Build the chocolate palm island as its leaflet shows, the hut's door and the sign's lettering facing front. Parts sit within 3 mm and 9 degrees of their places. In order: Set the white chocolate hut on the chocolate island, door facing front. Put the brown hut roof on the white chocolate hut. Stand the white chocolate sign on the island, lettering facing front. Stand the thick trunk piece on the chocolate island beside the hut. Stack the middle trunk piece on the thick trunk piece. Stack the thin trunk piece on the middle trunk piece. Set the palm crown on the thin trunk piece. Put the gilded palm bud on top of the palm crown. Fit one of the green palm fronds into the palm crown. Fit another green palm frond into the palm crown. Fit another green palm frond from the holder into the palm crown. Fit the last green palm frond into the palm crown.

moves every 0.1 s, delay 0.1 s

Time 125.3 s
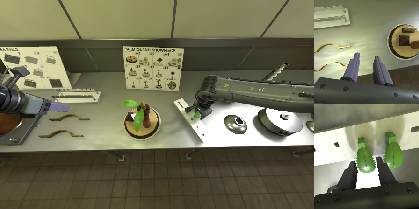C556 R568648333519598509456500590039e598542279 L405591311514589543595500470032e360546220

hold
hold
R500494500
R500488500
R500484500500499500500
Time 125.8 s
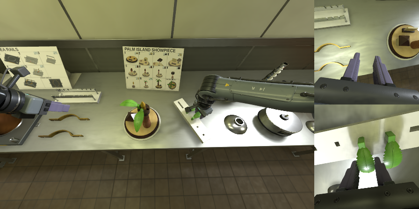C556 R568646333519598509455500590037e598542279 L405591311514589543595500470032e360546220

R499482500500498500500
R495476500500495500500
R490470501500491499500
R480466501500488499500
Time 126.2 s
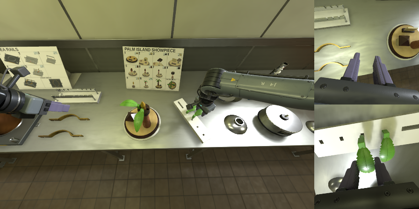C556 R566636333518598511450500587037e599537277 L405591311514589543595500470032e360546220

R470465501500487499500
R462467501500486499500
R457470501500486500500
R455473501500487500500
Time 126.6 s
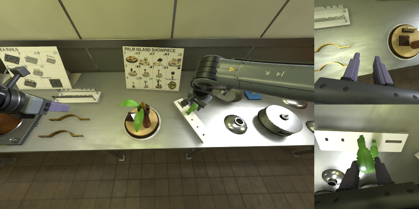C556 R552622334517597515434500575037e592529276 L405591311514589543595500470032e360546220

R455474501501487499500e468484500
R455476501501487499500e467484498
R454475501501487500500e467485497
R454475501500488500500e463482493
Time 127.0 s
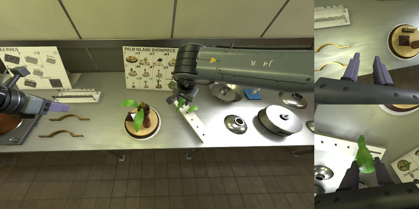C556 R532610334515597519420500560037e579522275 L405591311514589543595500470032e360546220

R454475501500487500500e462483491
R454476501501487500500e464488492
R454476501501487500500
R454476501501487500500
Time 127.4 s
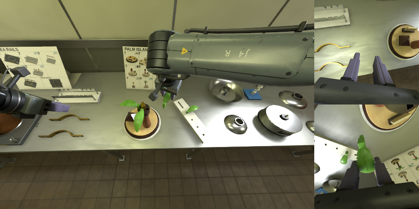C556 R512599334511597522410500543037e562515272 L405591311514589543595500470032e360546220

R454478501501487500500e463494489
R458482501501487500500e463491483
R464488500501488500500e467491482
R476497500501491500500e480495489
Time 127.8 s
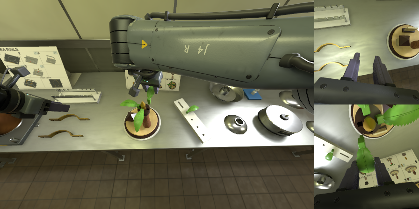C556 R493591335507597525403500525037e546512267 L405591311514589543595500470032e360546220

R487504500500494500500e492499496
R496504500500497500500
hold
R500500500
